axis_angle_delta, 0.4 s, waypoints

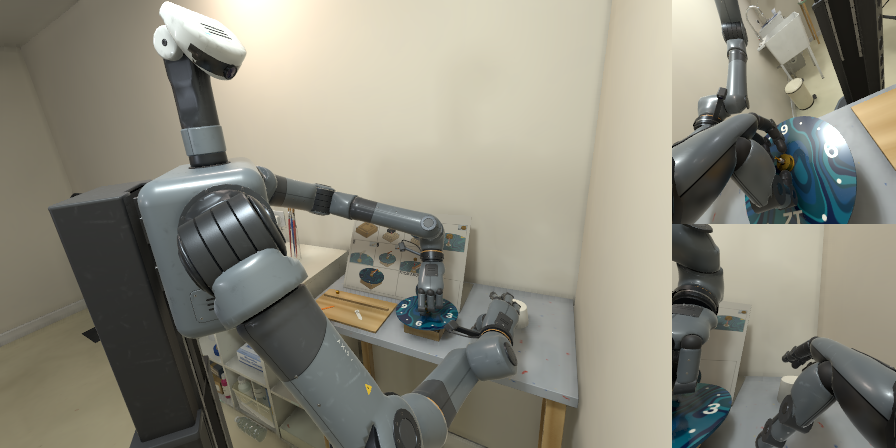R 626 2 77, 29 75 -60, 79 16 59, 96, tips 17 -13 122, 29 104 124, 6 107 125, -18 107 121. L 523 111 58, 0 0 -100, 53 85 0, 14, tips 17 -25 108, 26 -67 109, 6 -44 75, -13 -40 67. Base. Camera 105 -595 592, 24 92 -30, 95 -28 -11

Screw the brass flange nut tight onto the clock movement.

right position: 0.0 0.0 0.0; rotation: 0.91 -0.28 0.32 0.1; thumb: 0.0 0.0 0.0; index: 0.0 0.2 0.0; middle: 0.0 0.0 0.0; ring: 0.0 -0.1 0.0
left position: 0.0 0.2 0.0; rotation: -0.01 0.00 1.00 46.4; gripper: 1.4; thumb: 0.0 0.0 0.0; index: 0.0 0.0 0.0; middle: 0.0 0.0 0.0; ring: 0.0 -0.1 -0.1
base: 0.0 0.0 0.0
